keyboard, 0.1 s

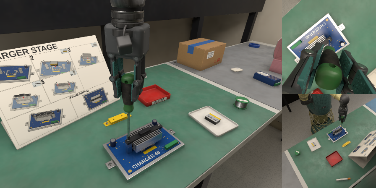R -25 205 374, 0 100 1, -95 0 31, 31. Base. Camera 440, 1 51 86, 100 -3 0

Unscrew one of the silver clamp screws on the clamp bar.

> a1 r1 q12 x31
